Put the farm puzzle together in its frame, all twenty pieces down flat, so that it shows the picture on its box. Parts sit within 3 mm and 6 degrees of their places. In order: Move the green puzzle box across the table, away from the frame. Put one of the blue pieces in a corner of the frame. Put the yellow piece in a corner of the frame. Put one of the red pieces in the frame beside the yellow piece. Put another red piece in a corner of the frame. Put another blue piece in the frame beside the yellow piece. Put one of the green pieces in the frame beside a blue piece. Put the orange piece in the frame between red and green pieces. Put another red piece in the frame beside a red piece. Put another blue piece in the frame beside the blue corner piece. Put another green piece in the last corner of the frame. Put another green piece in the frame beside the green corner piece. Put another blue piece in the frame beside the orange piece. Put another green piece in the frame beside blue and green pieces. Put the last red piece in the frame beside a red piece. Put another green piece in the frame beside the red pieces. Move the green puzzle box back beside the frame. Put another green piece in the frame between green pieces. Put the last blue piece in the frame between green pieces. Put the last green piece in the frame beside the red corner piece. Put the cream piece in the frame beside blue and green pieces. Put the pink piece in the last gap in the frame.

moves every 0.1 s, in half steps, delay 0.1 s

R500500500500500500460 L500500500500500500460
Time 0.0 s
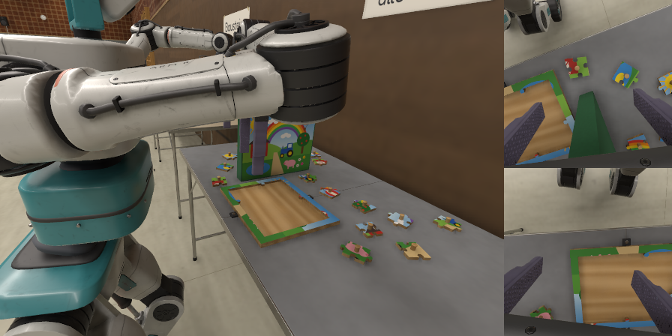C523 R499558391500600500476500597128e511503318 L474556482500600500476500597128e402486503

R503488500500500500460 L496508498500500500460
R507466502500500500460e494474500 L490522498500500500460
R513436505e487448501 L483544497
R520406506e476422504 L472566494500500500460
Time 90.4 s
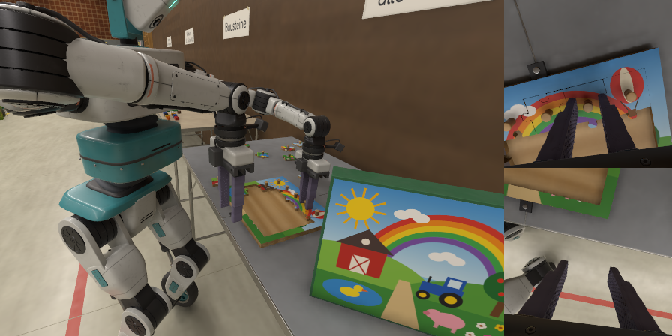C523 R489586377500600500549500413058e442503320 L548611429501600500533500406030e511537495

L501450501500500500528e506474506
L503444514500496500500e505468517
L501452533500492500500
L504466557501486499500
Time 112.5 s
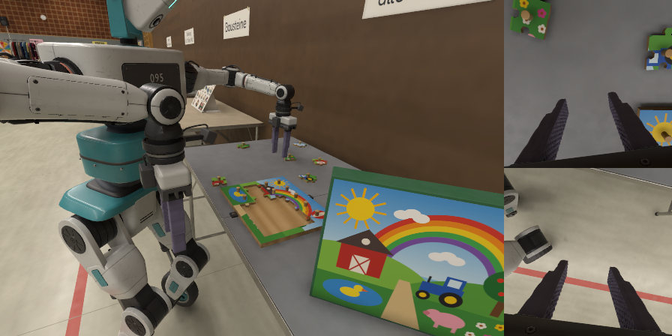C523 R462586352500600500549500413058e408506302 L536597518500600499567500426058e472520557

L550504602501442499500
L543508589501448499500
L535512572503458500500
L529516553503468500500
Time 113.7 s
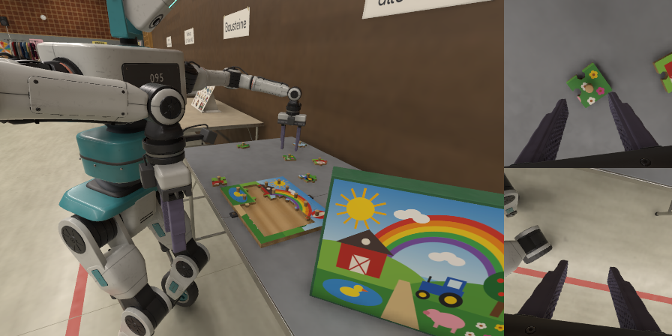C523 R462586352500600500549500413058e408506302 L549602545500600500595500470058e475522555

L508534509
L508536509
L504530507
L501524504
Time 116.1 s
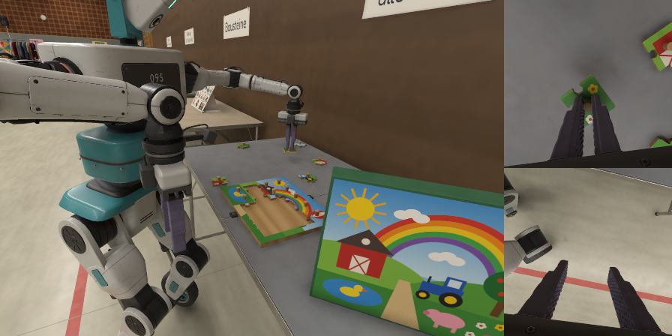C523 R462586352500600500549500413058e408506302 L547598532500600500590500457012e476522555

L471500383499528501500
L470502382499530501500
L473500382499530501500
L471500383499528501500e543512467
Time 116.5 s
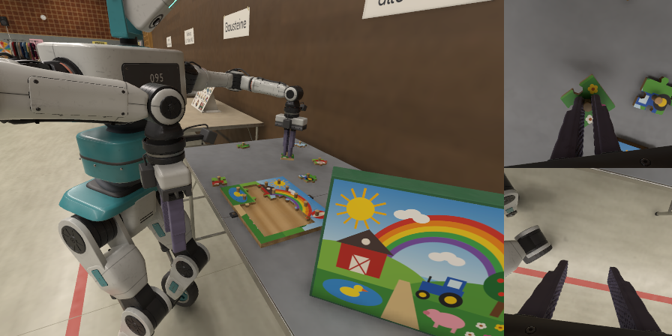C523 R462586352500600500549500413058e408506302 L541598506500600500578500438012e482525551

L471500383500528500500e546516459
L473498385500528500500e548520454
L470502385499528501500
L473500385499530501500
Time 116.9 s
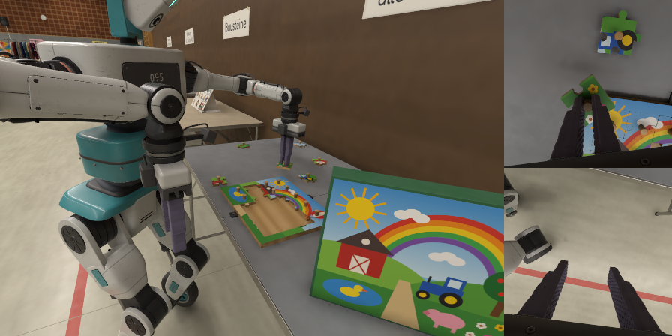C523 R462586352500600500549500413058e408506302 L534598480500600501563500422012e494529540

L471500383499530501500
L471500383499528499500
L473500385499528499500
L473500385499528501500
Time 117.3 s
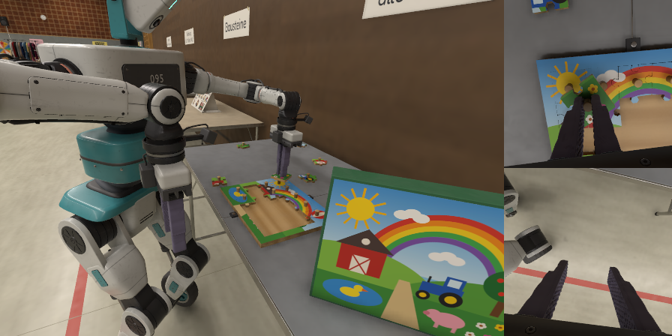C523 R462586352500600500549500413058e408506302 L528598454500600500544500410012e505534522

L471500383499528501500
L471500383499530499500e528504399
L473502385499530499500
L473504385499528499500
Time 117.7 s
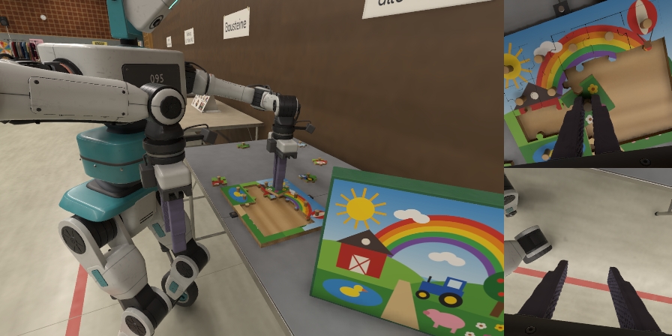C523 R462586352500600500549500413058e408506302 L522598427500600500522501402012e511536498

L474508395497526500500
L478510408497522500500
R500500500 L483516427499518499500
L486520445499514499500
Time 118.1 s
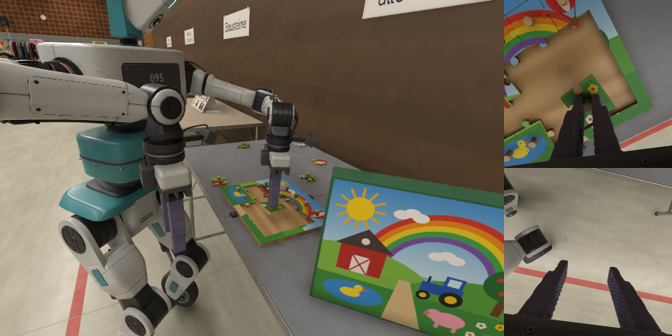C523 R462586352500600500549500413058e408506302 L517600405499600500504500400012e511537478

L491518462497510500500
L495516477
L499518490500502500500
L500522497
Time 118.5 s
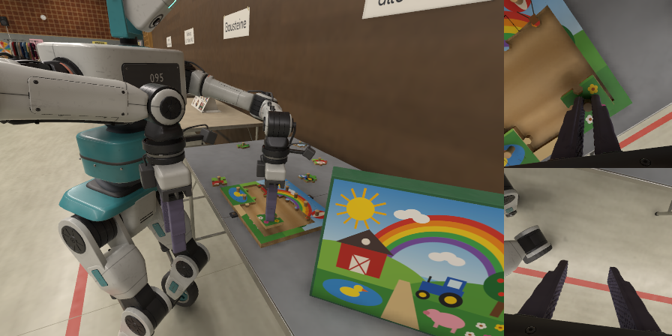C523 R462586352500600500549500413058e408506302 L515604398500600500497500400012e509539473

L500518500
L500512500
hold
hold
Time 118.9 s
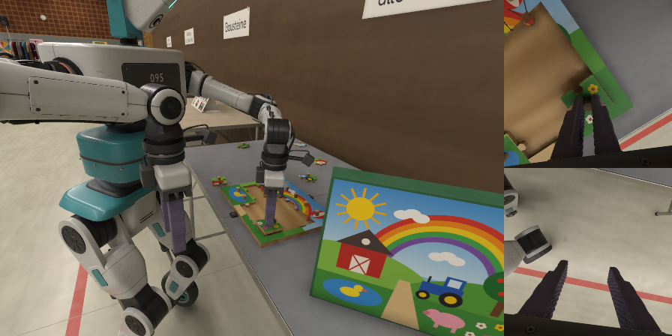C523 R462586352500600500549500413058e408506302 L515608398500600500497500400012e509540472

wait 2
L499502501
L499504501
L500508500
L500508500
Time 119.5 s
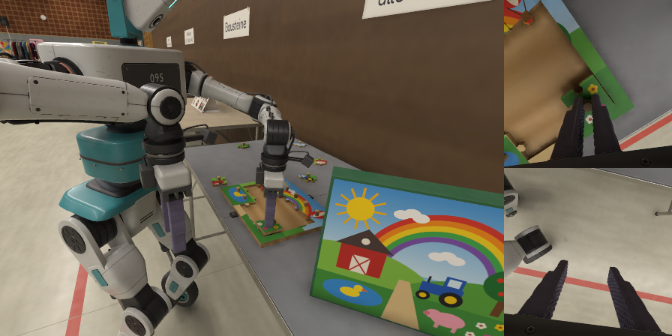C523 R462586352500600500549500413058e408506302 L515608398500600500497500400012e509541473

L499508499
L500510500
L500512500
L500508500
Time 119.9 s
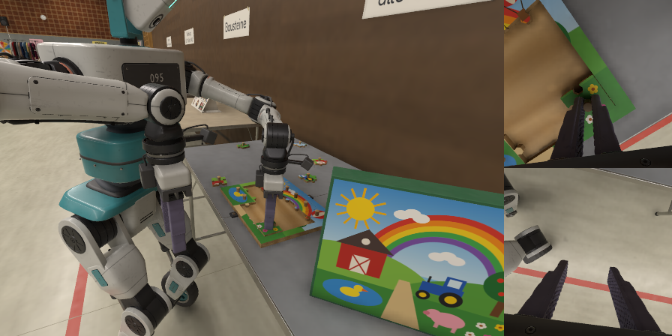C523 R462586352500600500549500413058e408506302 L515611398500600500497500400012e509542473

hold
L500500500500500500518
hold
hold
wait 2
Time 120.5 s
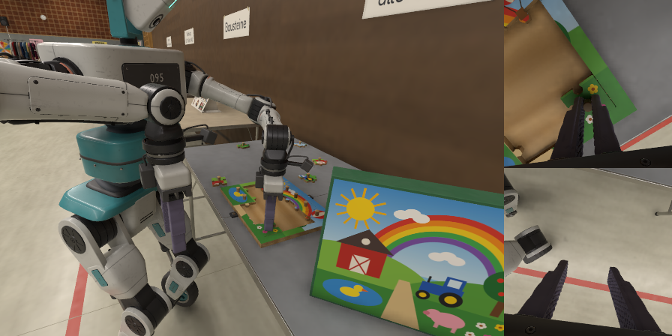C523 R462586352500600500549500413058e408506302 L515611398500600500497500400024e509542473

hold
hold
hold
L500474500
L500450503500500500528
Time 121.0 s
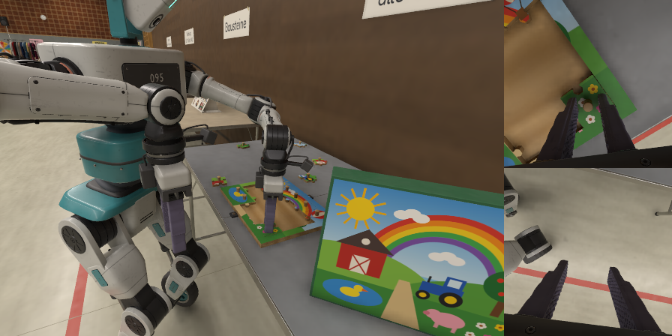C523 R462586352500600500549500413058e408506302 L515609398500600500497500400030e509541473

L498442516500498500500e512470516
L496450534500494500500e513474534
L493466559500490500500
L488482583500486500500
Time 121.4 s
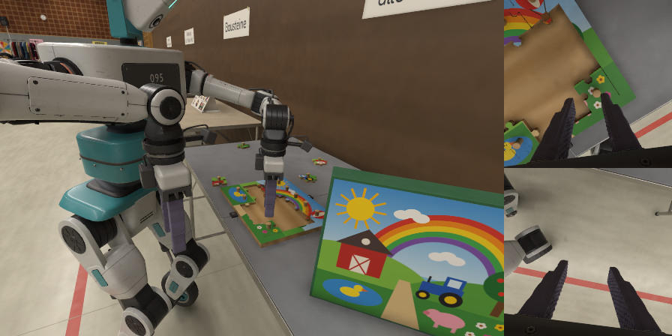C523 R462586352500600500549500413058e408506302 L514598405500600499501499400058e511536481

L484492604501480501500
L483498618501478501500
L483500624501478501500
L482502625501478501500
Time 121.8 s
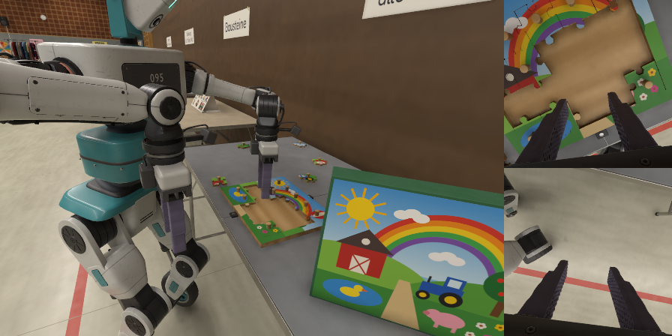C523 R462586352500600500549500413058e407506302 L510597430501600499517499402058e510537506

L482502625503478503500
L483502627503478503500
L483502627501478501500
L482500625501478501500
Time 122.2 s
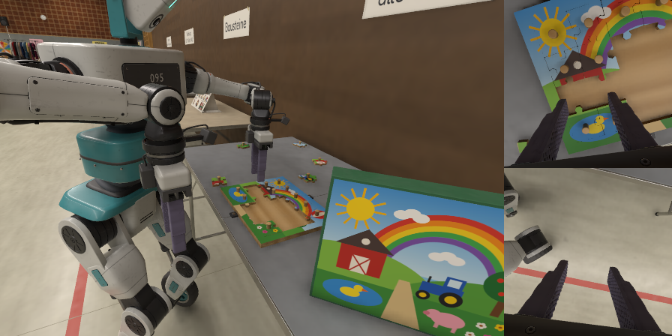C523 R462586352500600500549500413058e407506302 L506597459501600499534499406058e498533534

L483500624501478501500
L485500623501478501500
L483500624501478501500
L482500625501478501500
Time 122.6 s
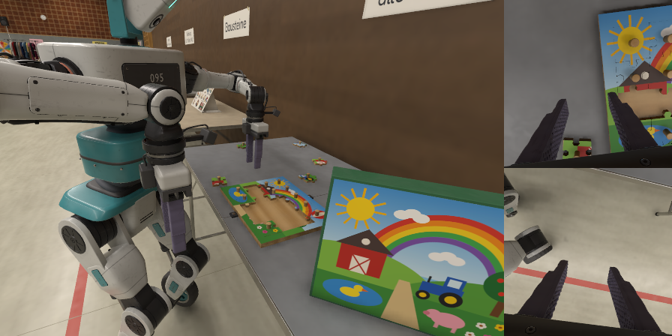C523 R462586352500600500549500413058e407506302 L502597486500600499550499413058e474521556

L480500624501478501500e379436552
L483500624501478501500e379440536
L486500624500478500500
L483500627503478500500
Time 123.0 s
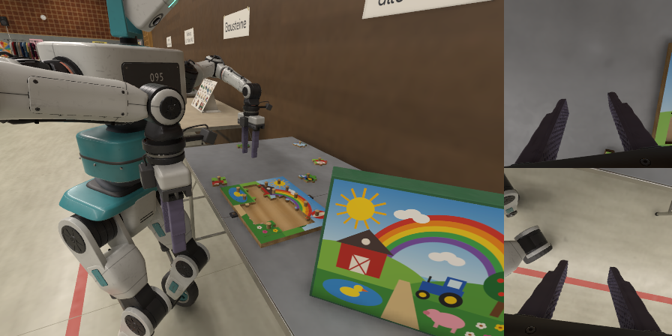C523 R462586352500600500549500413058e408506302 L498597514500600499564499423058e447507565

L483500624503478500500
L483500624500478500500e424474493
L483500624500478500500
L483500624503478500500
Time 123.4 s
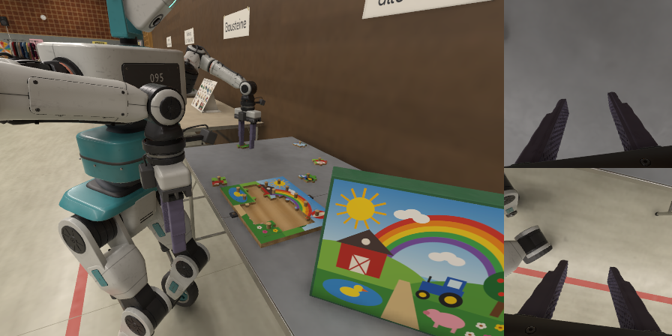C523 R462586352500600500549500413058e408506302 L494597542500600499576499435058e428499563

L483500624503478500500
L483502621500478500500e472504497
L485506611500480500500
L487510599503484500500
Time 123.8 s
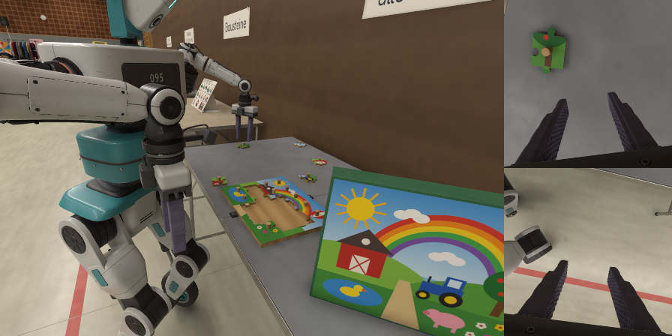C523 R462586352500600500549500413058e408506302 L490598569500600499586499448058e422499562

L490512579503486500500
L493514559503490500500
L495514541503494500500
L497512525501496501500
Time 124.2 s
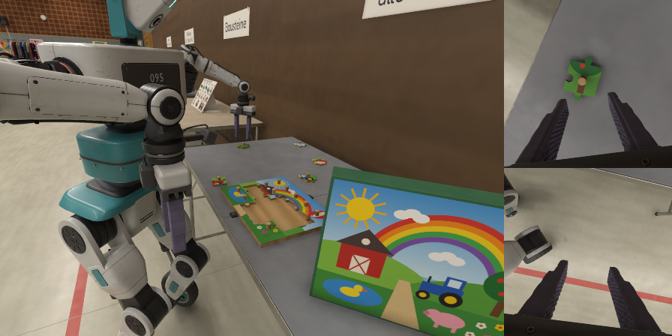C523 R462586352500600500549500413058e408506302 L488601583500600500590500455058e423501563

L500506511
L500502503500498500500
hold
hold
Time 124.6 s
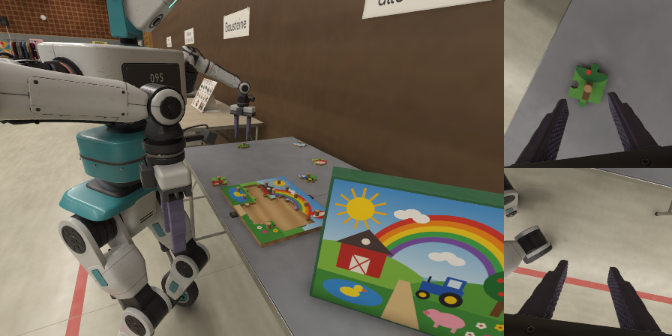C523 R462586352500600500549500413058e408506302 L488601584500600500590500457058e424502563

L504512504500500500467
L507526510
L508534511
L510534510
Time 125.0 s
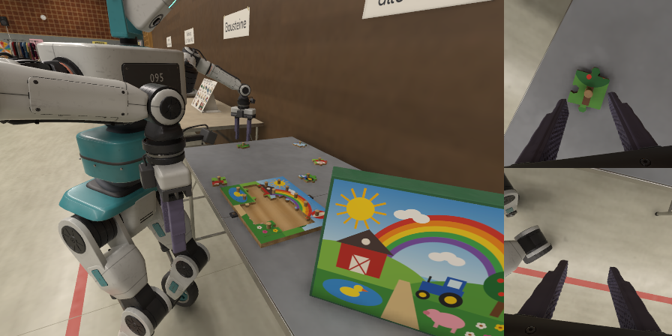C523 R462586352500600500549500413058e408506302 L489606586500600499590500457058e427504564

L507530507
L503524503
L499516501
L500510500
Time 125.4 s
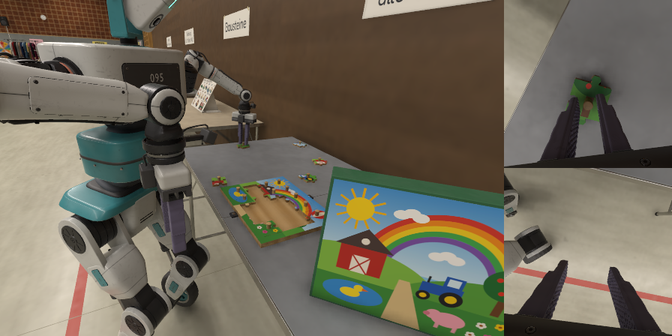C523 R462586352500600500549500413058e408506302 L490612587500600499590500457025e430506565

hold
hold
L500500500501500499475
hold
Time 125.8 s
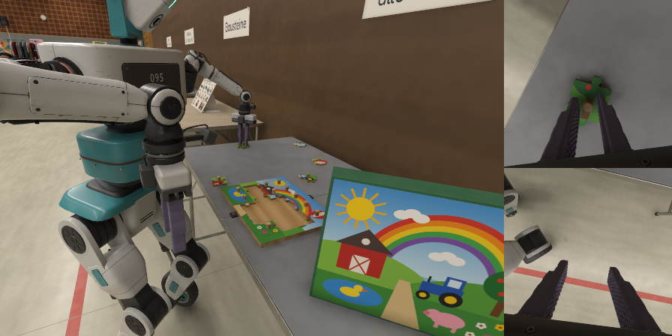C523 R462586352500600500549500413058e408506302 L490612587500600500590500457025e430506565

hold
hold
hold
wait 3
L500480500
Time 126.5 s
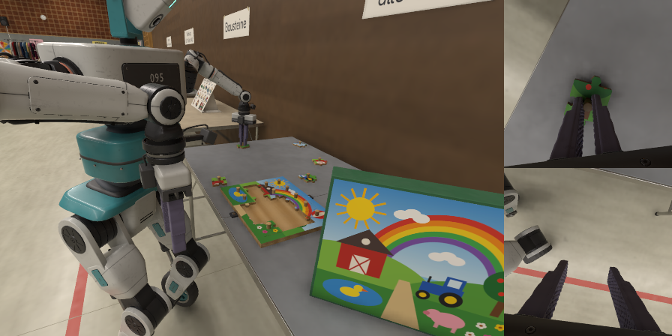C523 R462586352500600500549500413058e408506302 L490612587500600500590500457012e430506565

L501460499
L502446484
L505442465499502501500
L513456441499504501500
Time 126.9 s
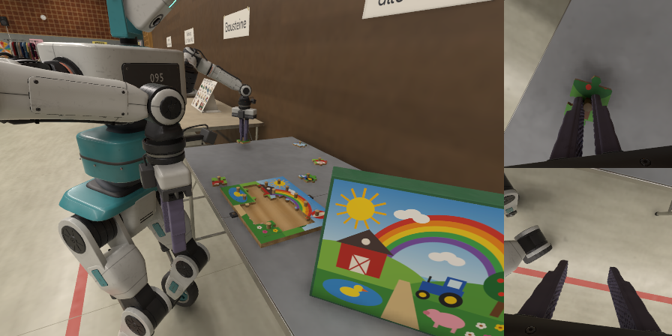C523 R462586352500600500549500413058e408506302 L491603585501600500590500457012e427503564

L516474418
L521488397500504500500e504494499
L524498383500504500500e514504503
L525500379499504501500e530504505
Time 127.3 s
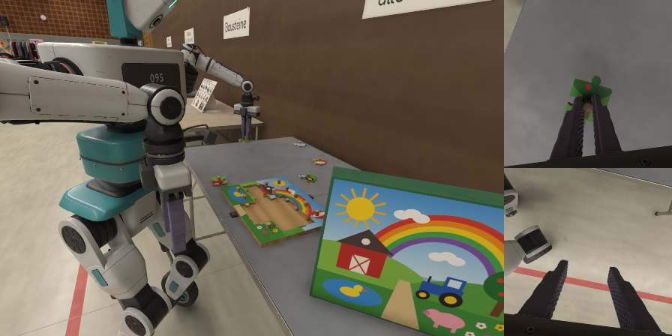C523 R462586352500600500549500413058e408506302 L495598561500600501589500454012e427500563

L525500379497506500500e541506505
L524502377497506500500e548516507
L524500377
L524500377500504500500
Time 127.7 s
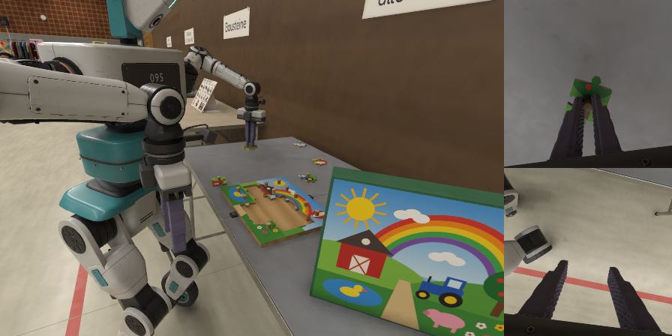C523 R462586352500600500549500413058e408506302 L501598534500600500587500450012e438503565

L524500377500506500500
L524502377499506501500
L525502379497504500500
L525500379499504499500
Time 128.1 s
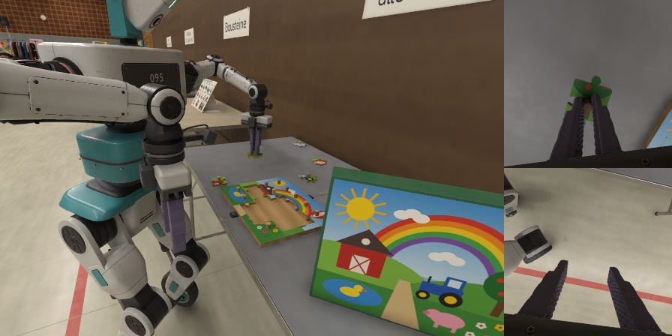C523 R462586352500600500549500413058e408506302 L507598507500600500585500447012e460513562

L524498377500504500500
L524500377500504500500
L525502379499506499500e603554426
L525500379499506499500
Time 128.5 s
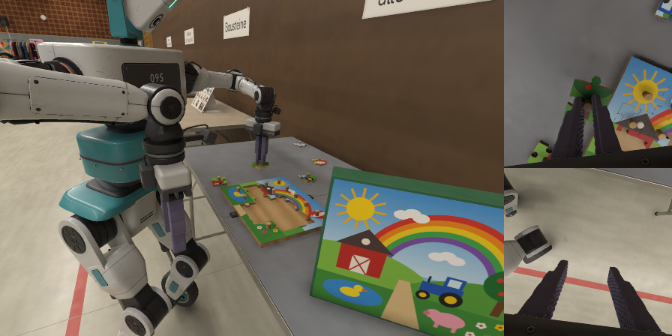C523 R462586352500600500549500413058e408506302 L512598479500600501583500444012e484527549

L524498377499504499500
L524500377499504499500
L524500377499506499500
L524500377499506499500
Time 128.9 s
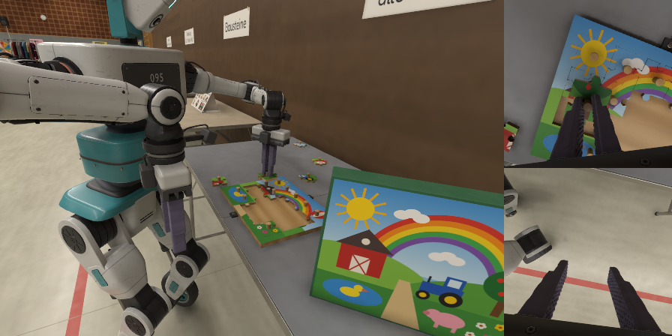C523 R462586352500600500549500413058e408506302 L518598452500600501581500441012e503535525

L524500377499506499500e546510384
L524502377e537504382
L525504379499504499500e524504383
L522508390499506499500e512502394
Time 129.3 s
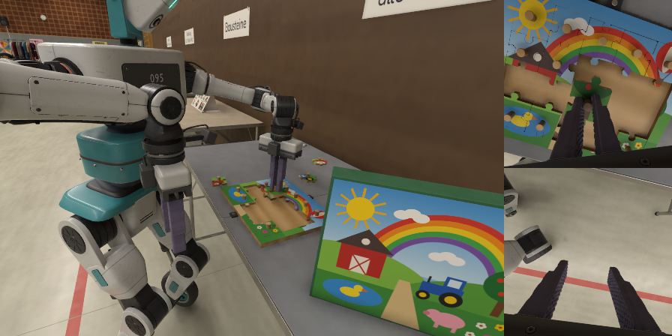C523 R462586352500600500549500413058e408506302 L523598425500600501578501438012e511537498

L519512404
L516516421496504498500
L514520439
L509520461499502499500
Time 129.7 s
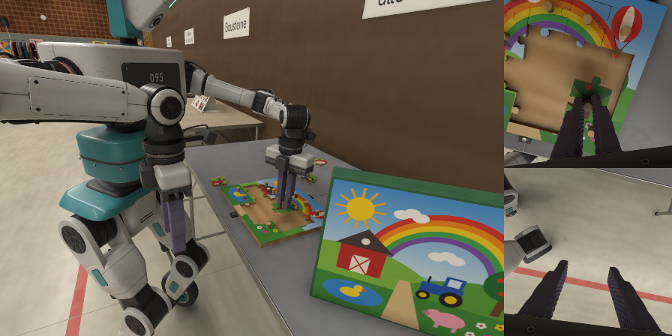C523 R462586352500600500549500413058e408506302 L527602407500600500577500436012e511538480

L506518478
L503518489
L501522499
L500520500
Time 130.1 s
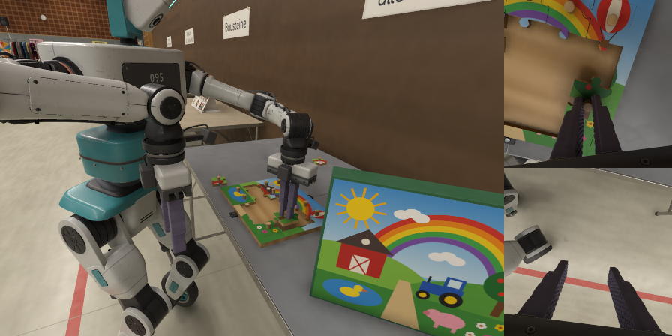C523 R462586352500600500549500413058e408506302 L528606404500600500576500435012e510539477

L500512500
hold
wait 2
L500502500
hold
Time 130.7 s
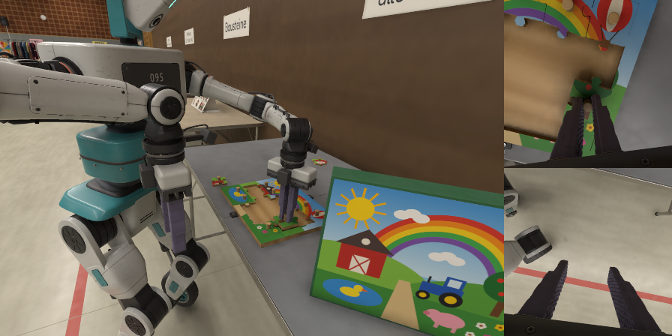C523 R462586352500600500549500413058e408506302 L528608404500600500576500435012e510540477

L500504500
L500506500
L500508500
L500510500
